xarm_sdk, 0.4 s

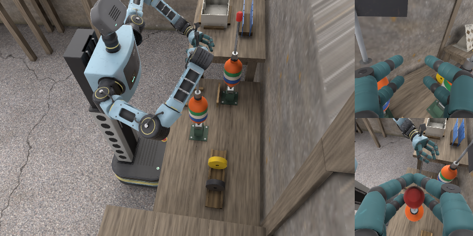R 422 9 1259, -19 75 -64, 97 25 0, 0, tips 19 -6 130, 19 5 130, -19 20 131, -19 -19 131. L 450 254 1061, 74 -65 -18, -64 -76 11, 30, tips 19 23 131, 19 -23 131, -19 -23 131, -19 23 131. Base. Camera 556 -884 2125, -16 53 -83, 98 16 -8
right.set_servo_cartesian([421.8, 8.9, 1259.1, 179.9, -50.6, 104.7])
right.set_gripper_position(0)
right.move_thumb(18.8, -5.8, 129.9)
right.move_index(18.6, 5.2, 130.2)
right.move_middle(-18.6, 19.8, 130.6)
right.move_ring(-18.6, -18.9, 131.2)
left.set_servo_cartesian([450.2, 254.0, 1061.3, 148.4, -78.1, -9.1])
left.set_gripper_position(231)
left.move_thumb(18.6, 23.3, 130.7)
left.move_index(18.6, -23.3, 131.0)
left.move_middle(-18.6, -23.3, 130.9)
left.move_ring(-18.6, 23.1, 130.7)
base.move(0.0, 0.0, 0.0)

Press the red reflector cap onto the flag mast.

right.set_servo_cartesian([423.0, 1.5, 1260.0, 179.9, -69.4, 105.1])
right.move_thumb(18.8, -5.9, 129.2)
right.move_index(18.6, 4.3, 129.1)
right.move_middle(-18.6, 15.0, 129.7)
right.move_ring(-18.6, -14.1, 129.2)
left.set_servo_cartesian([450.3, 253.6, 1061.4, 148.5, -78.1, -9.1])
left.set_gripper_position(233)
left.move_thumb(18.6, 23.6, 130.7)
left.move_index(18.6, -23.2, 131.1)
left.move_middle(-18.6, -23.8, 130.2)
left.move_ring(-18.6, 23.2, 130.6)
